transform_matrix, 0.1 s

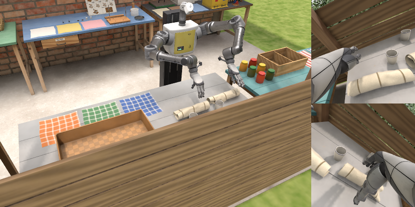R 778 -258 150, -1 0 -100, 100 1 -1, 104, tips 9 -10 133, 25 111 135, 7 112 136, -11 114 132. L 776 31 146, 9 -23 -97, -99 -14 -6, 40, tips 30 -104 101, 29 -155 104, 5 -166 110, -19 -156 105. Base. Camera 1966 -1145 1188, -71 33 -62, 42 91 0
right matrix: -0.008 1.000 -0.007 0.778 1.000 0.008 0.000 -0.258 0.000 -0.007 -1.000 0.150; gripper: 0.104; thumb: 0.009 -0.010 0.133; index: 0.025 0.111 0.135; middle: 0.007 0.112 0.136; ring: -0.011 0.114 0.132
left matrix: 0.122 -0.988 0.093 0.776 -0.963 -0.141 -0.230 0.031 0.241 -0.061 -0.969 0.146; gripper: 0.040; thumb: 0.030 -0.104 0.101; index: 0.029 -0.155 0.104; middle: 0.005 -0.166 0.110; ring: -0.019 -0.156 0.105
base: 0.000 0.000 0.000

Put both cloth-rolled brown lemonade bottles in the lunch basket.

right matrix: -0.008 1.000 -0.002 0.796 1.000 0.008 -0.002 -0.276 -0.002 -0.002 -1.000 0.149; thumb: 0.009 -0.011 0.133; index: 0.025 0.112 0.135; middle: 0.007 0.113 0.136; ring: -0.011 0.113 0.132
left matrix: 0.063 -0.997 0.039 0.776 -0.992 -0.067 -0.108 0.034 0.110 -0.032 -0.993 0.147; thumb: 0.030 -0.104 0.102; ring: -0.020 -0.156 0.106
